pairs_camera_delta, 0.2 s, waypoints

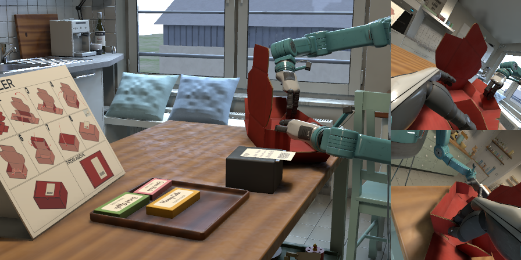R 302 -49 1803, -2 98 21, 1 21 -98, 0, tips 15 39 124, 22 50 125, 4 52 124. L 295 -1 1572, 21 2 98, 95 21 -21, 96, tips 15 12 123, 21 -106 124, 4 -107 125. Base. Camera 1253, 0 -98 -21

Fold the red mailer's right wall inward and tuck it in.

R: position x=-17 y=+11 z=+0 rotation rx=+0.0 ry=+0.1 rz=-3.0 thumb thumb_x=+5 thumb_y=+37 thumb_z=-21 index index_x=-4 index_y=-28 index_z=-16 middle middle_x=+1 middle_y=-11 middle_z=-6 | L: position x=+0 y=+6 z=+1 rotation rx=-0.2 ry=+0.3 rz=-1.8 thumb thumb_x=+0 thumb_y=+0 thumb_z=+0 index index_x=+0 index_y=+0 index_z=+0 middle middle_x=-7 middle_y=+2 middle_z=+0 | base forward=+0 left=+0 turn_left=+0.0
